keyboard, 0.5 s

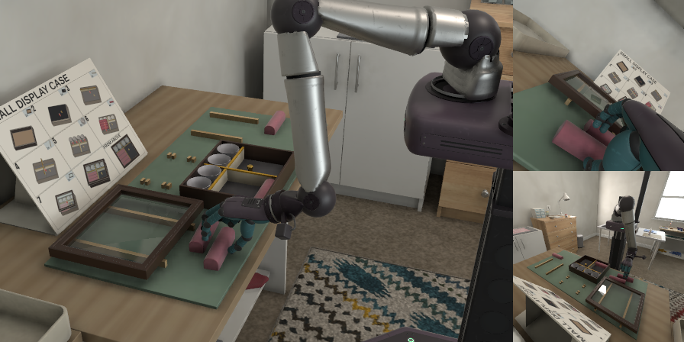R -74 759 1056, -45 89 12, -86 -47 23, 45, tips 15 17 124, 24 76 125, 6 77 125, -10 40 66, -21 39 59. Base. Camera 1599, 0 49 87, 100 0 0

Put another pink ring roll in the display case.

> f2 w1 x11 thumb 1 6 0 index 0 -5 0 middle 0 -5 1
